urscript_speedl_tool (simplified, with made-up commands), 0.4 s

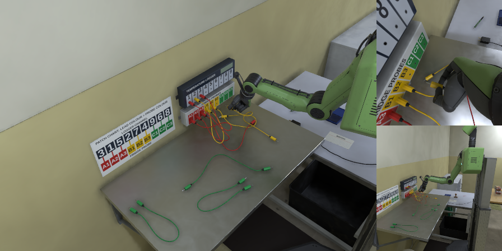R 123 943 1202, -70 71 -4, 54 56 63, 1, tips 18 35 106, 19 57 108, 7 46 62, -10 44 56. Base. Camera 1030, -5 65 76, 100 8 0

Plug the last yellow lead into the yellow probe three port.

speedl(in_tool([0.066, 0.023, 0.066, -0.06, -0.09, 0.15]), a=5)
rq_move(255)
set_thumb([0.000, 0.000, 0.000])
set_index([0.000, 0.000, 0.000])
set_middle([0.000, 0.000, 0.000])
set_ring([0.000, 0.000, 0.000])
set_base([0.000, 0.000, 0.000])
